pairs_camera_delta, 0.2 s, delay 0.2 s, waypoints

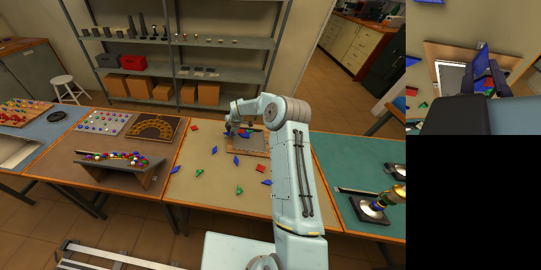R 161 -5 912, -6 64 77, -27 -75 60, 27. Base. Camera 703, 0 -71 -71

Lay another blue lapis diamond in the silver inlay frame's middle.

position x=+38 y=+7 z=-7 rotation rx=+2.0 ry=-5.7 rz=-5.6 grip=-26 | base forward=+0 left=+0 turn_left=+0.0
